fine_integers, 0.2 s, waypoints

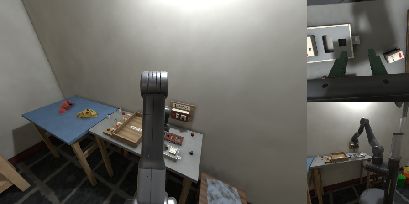R 507 -73 99, -15 19 -97, 48 87 9, 40. Base. Camera -77 -4 720, 88 -4 -47, -4 -100 0
50672,-7310,9860,-7182,-28571,-2162,3990,0,0,0

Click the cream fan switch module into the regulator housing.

52288,-5602,9872,-10909,-26870,-3919,3990,8,10,0
